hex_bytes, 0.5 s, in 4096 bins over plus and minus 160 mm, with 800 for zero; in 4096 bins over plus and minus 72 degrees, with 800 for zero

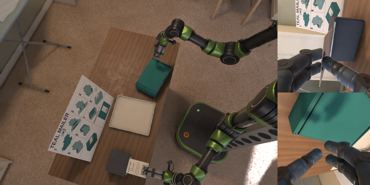R 98 1044 685, -37 82 -43, 22 -36 -90, 3, tips 0 -11 145, 12 9 146, -12 9 147. L 28 1098 -10, -97 4 24, 4 100 -1, 0, tips 0 5 143, 12 -7 146, -12 -7 146. Base. Camera 1197, -1 93 37, 100 1 0

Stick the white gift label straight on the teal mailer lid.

800800800800800800FA3800800800800800800800800800A9D5349C97CC84680FFFF800800800800800800800800800800800800
